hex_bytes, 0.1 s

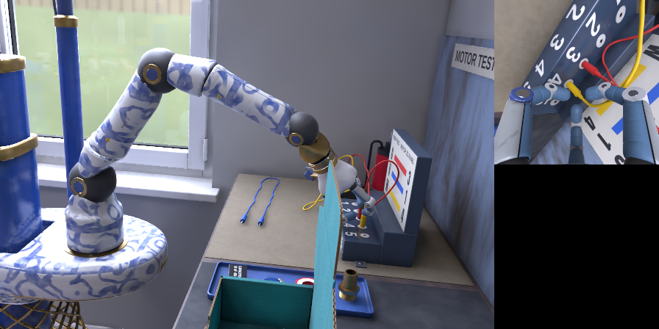R 283 412 950, 63 77 10, 77 -64 4, 25, tips 0 -19 133, 19 12 133, -17 9 133. Base. Camera 496, 2 31 95, 100 -6 0

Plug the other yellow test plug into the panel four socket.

8077C975387A80D782D4D8008008007E07ED7FD800800800800800800
